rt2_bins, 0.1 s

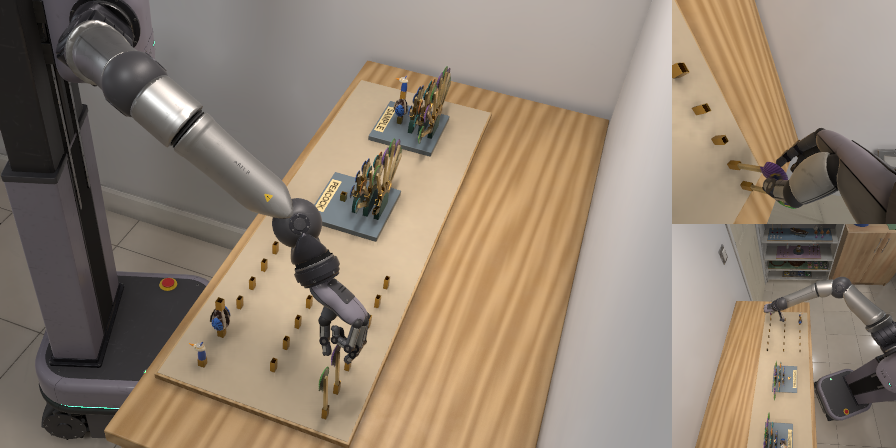R 495 -607 102, -15 -38 -91, 92 -38 1, 10, tips 13 23 104, 13 56 106, 6 36 63, -9 34 55. Base. Camera 447 -1345 1015, 3 74 -67, 100 1 6

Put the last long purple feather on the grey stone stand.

0 128 128 128 128 128 128 223 128 128 128 128 128 128 128 128 128 128 128 128 128 128 128
